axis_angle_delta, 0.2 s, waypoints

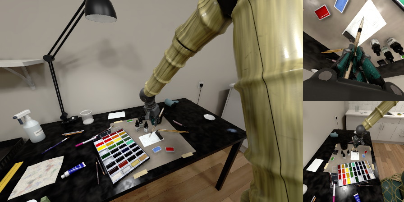R 703 -248 132, 19 -28 -94, 82 57 0, 10. Base. Camera 138 -30 561, 86 -29 -42, -32 -95 0

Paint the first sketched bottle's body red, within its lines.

position: 2.6 3.2 -1.0; rotation: -0.02 -0.07 -1.00 7.0; gripper: 0.0
base: 0.0 0.0 0.0
